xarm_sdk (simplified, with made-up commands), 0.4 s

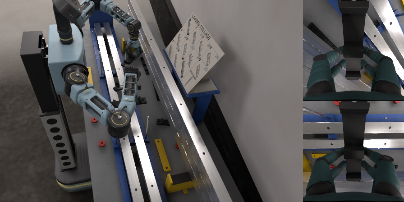R 335 -178 258, 0 1 -100, -1 100 1, 33, tips 19 -24 130, 19 26 131, -19 25 130, -19 -25 130. L 442 246 241, 1 0 -100, -74 68 -1, 33, tips 19 24 130, 19 -25 131, -19 -25 131, -19 24 131. Base. Camera 136 -1065 1265, 23 64 -74, 96 -25 8
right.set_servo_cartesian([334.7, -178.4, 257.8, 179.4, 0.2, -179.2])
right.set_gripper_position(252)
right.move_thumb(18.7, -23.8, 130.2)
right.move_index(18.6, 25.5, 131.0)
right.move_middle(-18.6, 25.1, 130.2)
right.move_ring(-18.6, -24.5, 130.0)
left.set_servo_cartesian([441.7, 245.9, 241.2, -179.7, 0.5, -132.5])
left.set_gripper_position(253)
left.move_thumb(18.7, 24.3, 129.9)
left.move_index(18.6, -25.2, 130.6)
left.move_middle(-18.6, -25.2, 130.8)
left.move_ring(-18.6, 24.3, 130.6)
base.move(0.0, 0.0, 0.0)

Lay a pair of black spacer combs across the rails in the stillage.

right.set_servo_cartesian([335.7, -286.0, 280.2, 180.0, 0.0, -179.3])
right.set_gripper_position(139)
right.move_thumb(18.6, 1.4, 119.6)
right.move_index(18.6, -12.3, 112.1)
right.move_middle(-18.6, -8.9, 114.7)
right.move_ring(-18.6, 7.6, 115.5)
left.set_servo_cartesian([367.5, 254.9, 270.6, -180.3, 0.1, -164.0])
left.set_gripper_position(140)
left.move_thumb(18.7, 0.6, 120.6)
left.move_index(18.6, 11.4, 112.8)
left.move_middle(-18.6, 12.4, 112.0)
left.move_ring(-18.6, -13.4, 111.1)
base.move(0.1, 0.0, 0.0)
